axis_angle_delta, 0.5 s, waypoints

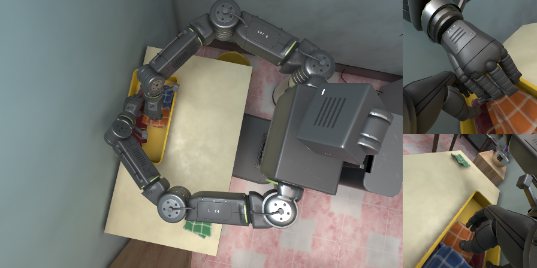R 530 -1 116, 1 -18 -98, -7 98 -18, 28, tips 13 19 105, 18 60 105, 3 60 105, -10 60 103, -23 62 92. L 605 6 116, 1 -18 -98, -7 98 -18, 28, tips 13 -19 104, 18 -60 105, 3 -60 105, -10 -60 102, -23 -61 92. Base. Camera 330 114 995, 2 -7 -100, -96 -27 0

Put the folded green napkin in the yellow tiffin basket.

right position: 0.0 0.3 1.6; rotation: 0.99 0.12 -0.01 4.3; gripper: 2.8; thumb: 0.0 -0.1 0.1; index: 0.0 0.0 0.0; middle: 0.0 0.0 0.0; ring: 0.0 -0.1 0.0; little: 0.0 0.0 0.0
left position: 0.0 0.2 1.6; rotation: 1.00 0.05 0.01 4.1; gripper: 2.8; thumb: 0.0 0.1 -0.1; index: 0.0 -0.1 0.0; middle: 0.0 -0.1 0.0; ring: 0.0 0.0 0.0; little: 0.0 0.0 0.0
base: 0.0 0.0 0.0
